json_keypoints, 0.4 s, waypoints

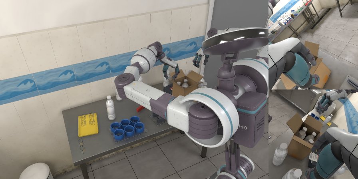R 531 -616 1127, -1 0 -100, 25 97 0, 56, tips 21 20 153, 29 96 154, 6 96 154. L 569 -265 1139, 0 -1 -100, 71 71 -1, 29, tips 21 -33 153, 29 -83 155, 5 -82 155. Base. Camera -284 819 1942, 64 -54 -55, -67 -74 -5
{"right": {"points": [531.9, -615.4, 1246.8, 521.6, -652.5, 1127.0, 540.7, -579.1, 1126.7], "thumb": [21.1, 19.9, 152.9], "index": [29.5, 96.2, 154.4], "middle": [5.7, 96.1, 154.3]}, "left": {"points": [569.1, -264.0, 1259.4, 585.9, -247.7, 1139.2, 551.4, -282.1, 1139.6], "thumb": [21.1, -33.4, 153.2], "index": [29.5, -82.7, 154.7], "middle": [5.5, -82.5, 154.7]}, "base": [0.0, 0.0, 0.000]}

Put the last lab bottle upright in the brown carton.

{"right": {"points": [520.0, -636.4, 1178.3, 496.9, -666.5, 1058.3, 542.9, -605.8, 1058.4], "thumb": [21.2, 19.7, 153.0], "index": [29.5, 96.3, 154.4], "middle": [5.8, 96.2, 154.1]}, "left": {"points": [569.9, -263.5, 1259.1, 586.5, -247.3, 1138.9, 552.3, -281.4, 1139.3], "thumb": [20.8, -33.2, 153.1], "index": [29.4, -82.7, 154.7], "middle": [5.5, -82.5, 154.6]}, "base": [0.1, -0.1, 0.000]}
